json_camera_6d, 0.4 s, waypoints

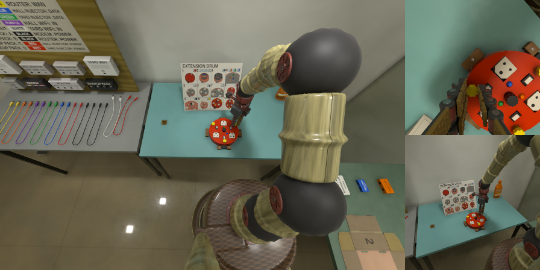R 182 -67 924, 0 45 89, -70 63 -32, 17. Base. Camera 856, 0 -45 -89
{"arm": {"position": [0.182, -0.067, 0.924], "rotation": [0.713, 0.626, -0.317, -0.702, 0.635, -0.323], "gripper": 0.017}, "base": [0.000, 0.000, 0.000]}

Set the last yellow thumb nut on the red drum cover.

{"arm": {"position": [0.182, -0.067, 0.924], "rotation": [0.247, 0.865, -0.436, -0.969, 0.224, -0.104], "gripper": 0.027}, "base": [0.000, 0.000, 0.000]}
